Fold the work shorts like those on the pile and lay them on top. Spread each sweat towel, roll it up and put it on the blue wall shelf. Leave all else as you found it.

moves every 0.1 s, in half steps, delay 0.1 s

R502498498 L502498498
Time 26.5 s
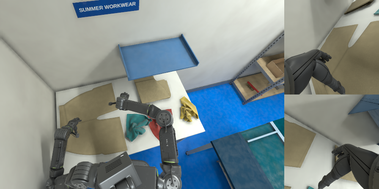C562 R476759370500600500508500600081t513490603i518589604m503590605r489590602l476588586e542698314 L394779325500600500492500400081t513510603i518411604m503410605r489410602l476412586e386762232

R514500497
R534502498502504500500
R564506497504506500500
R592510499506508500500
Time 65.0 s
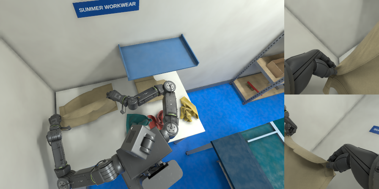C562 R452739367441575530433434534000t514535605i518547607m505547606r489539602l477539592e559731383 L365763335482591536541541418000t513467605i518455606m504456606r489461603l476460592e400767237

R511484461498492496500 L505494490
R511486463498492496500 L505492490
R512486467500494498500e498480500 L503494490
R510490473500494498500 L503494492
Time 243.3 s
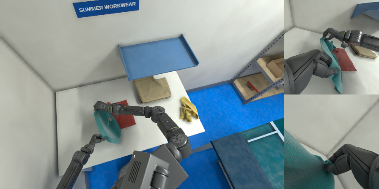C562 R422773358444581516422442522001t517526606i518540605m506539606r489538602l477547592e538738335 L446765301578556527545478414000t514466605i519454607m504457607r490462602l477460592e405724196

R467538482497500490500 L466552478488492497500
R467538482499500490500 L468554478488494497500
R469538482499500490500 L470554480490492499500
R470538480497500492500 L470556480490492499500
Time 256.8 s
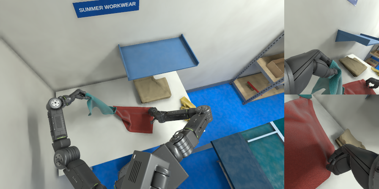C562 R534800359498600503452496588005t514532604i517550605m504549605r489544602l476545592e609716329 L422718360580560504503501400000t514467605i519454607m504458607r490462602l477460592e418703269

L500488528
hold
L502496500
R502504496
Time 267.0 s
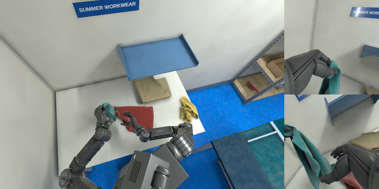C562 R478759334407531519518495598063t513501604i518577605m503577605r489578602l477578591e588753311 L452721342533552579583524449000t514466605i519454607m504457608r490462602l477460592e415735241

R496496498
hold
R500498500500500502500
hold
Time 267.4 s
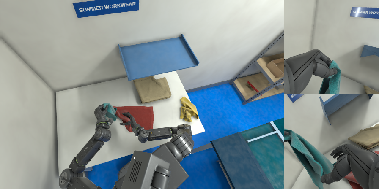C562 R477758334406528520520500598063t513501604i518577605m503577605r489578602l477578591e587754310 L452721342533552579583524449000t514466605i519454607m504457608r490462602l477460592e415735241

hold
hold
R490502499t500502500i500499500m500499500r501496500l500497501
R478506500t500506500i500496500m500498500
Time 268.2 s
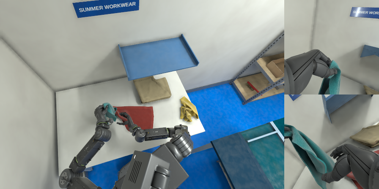C562 R469760336406527520520500598052t513508605i517572605m504575605r490574602l477575592e579757310 L452720342533552579583524449000t514466605i519454607m504457608r490462602l477460592e415735241

R448514506t500497500i500501500m500498500
R460510505t500494500
R476506502
hold
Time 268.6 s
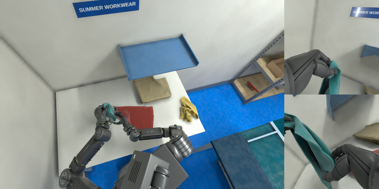C562 R461763337406527520520500598054t513506605i517572605m504573605r490574602l477575592e572760310 L452721342533552579583524449000t514466605i519454607m504457608r490462602l477460592e415735241

hold
hold
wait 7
Rt500502500i500497500m500498500r500498500l500499500
Rt500504500i500494500m500495500r500495500l500496500
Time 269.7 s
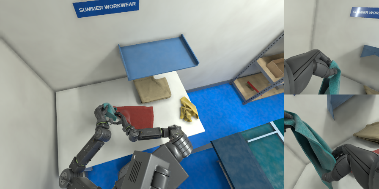C562 R461763337406527519520500598054t513506605i517572605m504573605r490573602l477574592e571760310 L452721342533552579583524449000t514466605i519454607m504457608r490462602l477460592e415735241

Rt500504500m500495500r500495500l500497500
Rt500504500i500495500m500495500r500495500l499499499
Rt500504500i500495500m500495500r500495500l499502498
Rt500504500i500495500m500495500r500495500
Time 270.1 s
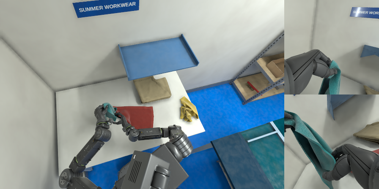C562 R461763337406527519520500598042t513511605i517565605m504566605r490567602l477569593e571760310 L452721342533552579583524449000t514466605i519454607m504457608r490462602l477460592e415735241

Rt500504500i500495500m500495500r500495500l500506498
Rt500504500i500495500m500495500r500495500l500506499
Rt500504500i500495500m500495500r500495500
Rt500505500i500495500m500495500r500495500
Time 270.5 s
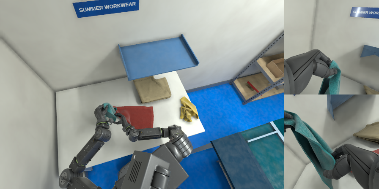C562 R461763337406527519520500598031t513516605i517559605m504560605r490560602l477575591e571760310 L452721342533552579583524449000t514466605i519454607m504457608r490462602l477460592e415735241

Rt500505500i500495500m500495500r500495500
Rt500505500i500495500m500495500r500495500
Rt500505500i500495500m500495500r500495500
Rt500505500i500495500m500495500r500495500
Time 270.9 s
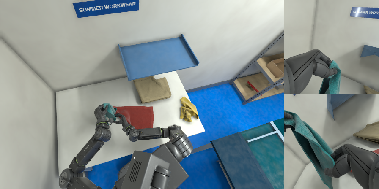C562 R461763337406527519520500598019t513521605i517552605m504554605r490554602l477575591e571760310 L452721342533552579583524449000t514466605i519454607m504457608r490462602l477460592e415735241

Rt500505500i500495500m500495500r500495500
Rt500505500i500495500m500495500r500495500
Rt500505500i500495500m500495500r500495500
Rt500505500i500495500m500495500r500495500
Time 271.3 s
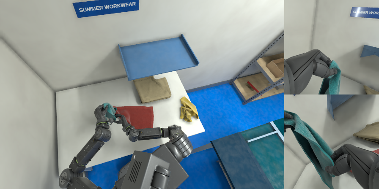C562 R461763337406527519520500598007t513527605i517546606m504547606r490548602l477575591e571760310 L452721342533552579583524449000t514466605i519454607m504457608r490462602l477460592e415735241

Rt500505500i500494500m500495500r500495500
Rt500505500i500494499m500494500r500495500
Rt500506499i500494498m500494499r500495500
Rt500507499m500494499r500495500
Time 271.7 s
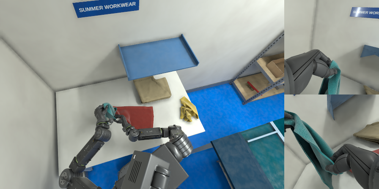C562 R461763337406527519520500598001t513529606i518543606m504542606r490542602l477575591e571760310 L452721342533552579583524449000t514466605i519454607m504457608r490462602l477460592e415735241

Rt500511497i499494498m500497498l500498501
Rt501517494i499490496m500496497
Rt502523490i498487494m501494496
Rl501500500
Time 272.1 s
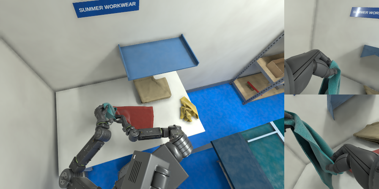C562 R461763337406527519520500598000t514530605i520542605m503542606r490538602l477574592e571760310 L452721342533552579583524449000t514466605i519454607m504457608r490462602l477460592e415735241

Rt501522491l500501500
Ri494489495
hold
hold
hold
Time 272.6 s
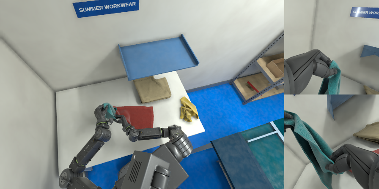C562 R461763337406527519520500598000t515531605i523541605m504542606r490538602l477575592e571760310 L452721342533552579583524449000t514466605i519454607m504457608r490462602l477460592e415735241

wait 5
R504494502506498496500 L496498498500500498500
R508488505511498491500 L490500499500498496500
R513480511519496487500 L480500497497496492500
R517476515527494482500 L474502498497494490500
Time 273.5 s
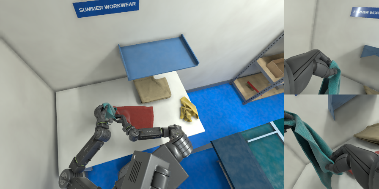C562 R462762337407530520519495598000t515531605i523541605m504542606r490538602l477575592e572759312 L451721342534551579583523450000t514466605i519454607m504457608r490462602l477460592e414735241

R517472517530492478500 L468500496497494488500
R517468519532492476500e517470541 L466502496497494486500
R516466521534492475500 L466502496495494486500
R512466521534492477500 L466502496495492486500
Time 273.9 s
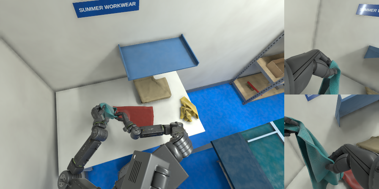C562 R464758341410538522513477596000t515531605i523541605m504542606r490538602l477575592e575754318 L446721342535550579586516452000t513466605i519454607m504457608r490462602l477460592e413735238

R510468521534492477500 L468502496497492488500
R508466522532492478500 L468502496497492488500
R504464522532492476500 L468502496497494488500
R502462522534492475500 L466500496495494486500
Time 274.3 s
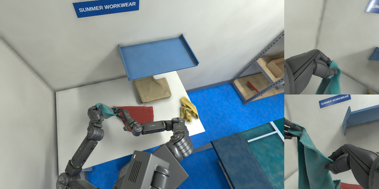C562 R466753345414545525504457590000t515531605i523541605m504542606r490538602l477575592e577750323 L440722342535550579589508456000t513466605i519454607m504457608r490462602l477460592e412734236

R498464522534490475500e501466540 L466500498497494486500
R496464522534490477500e499464540 L466500498497494486500
R494462523532492478500 L468502496497494486500
R492460523532492478500 L468502496495492486500
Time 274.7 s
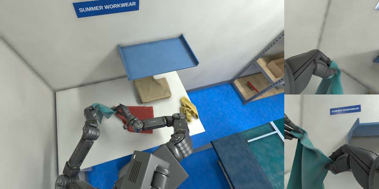C562 R465747349420551531493441580000t515531605i523541605m504542606r490538602l477575592e577744330 L434722342537548579591500458000t513466605i519454607m504457608r490462602l477460592e411734235

R488460525532492476500 L466502496495492488500e489490493
R486460525534492475500 L466500496497492488500
R484458527534492475500 L466500496497494488500
R484456527532492478500 L466502496497494486500
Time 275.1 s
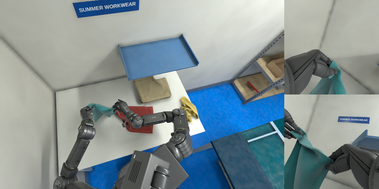C562 R463741353425555537480429567000t515531605i523541605m504542606r490538602l477575592e575739335 L429722342537548580592492462000t513466605i519454607m504457608r490462602l477460592e410732233

R482456529532492478500 L466502496495494486500
R480456530532490478500e484454535 L468502496495494486500
R476456532534492475500 L468502496495494486500
R474456530532492478500 L468502496497494486500
